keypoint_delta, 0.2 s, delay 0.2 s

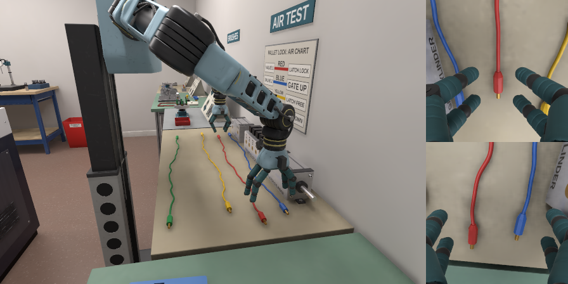R 162 358 592, -1 100 0, 96 1 30, 109, tips 19 -63 131, 19 62 131, -19 62 131, -19 -62 131. L 36 358 1225, 0 100 0, -99 0 -12, 39, tips 19 28 131, 19 -28 131, -19 -28 131, -19 28 131. Base. Camera 418, 0 33 94, 100 0 0

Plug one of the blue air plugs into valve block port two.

R500503500497500500506499501t500500500i500500500m500500500r500500500 L499503500497501500506500501t500500500i500500501m500500501r500500501 B500500500
